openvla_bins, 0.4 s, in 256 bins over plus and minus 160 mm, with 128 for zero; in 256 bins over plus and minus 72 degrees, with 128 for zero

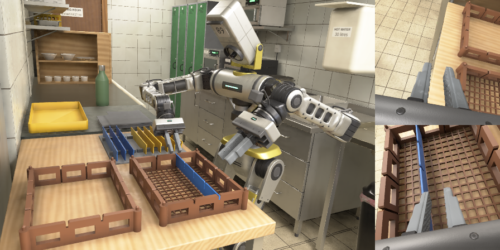R -44 86 1099, 27 83 -49, -92 6 -40, 20. L 93 74 731, -73 67 -15, -43 -28 86, 20. Base. Camera 497, 6 -96 -28

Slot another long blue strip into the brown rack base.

78 109 182 127 128 128 47 128 128 128 128 128 128 46 128 128 128
